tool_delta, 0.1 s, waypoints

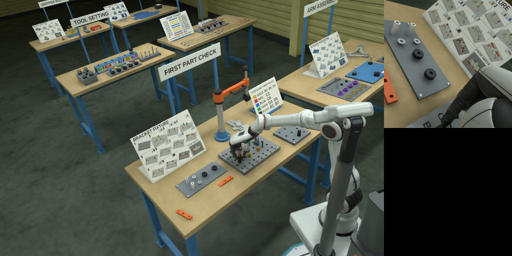R 121 1139 1262, -1 100 0, -93 -1 38, 6, tips 22 46 177, 22 83 178, 9 64 89, -14 60 80, -31 60 72. Base. Camera 1211, -8 57 81, 99 14 0

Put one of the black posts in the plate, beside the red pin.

R500500506500499501494t502519494i503481493m500500500r500500500l501499501
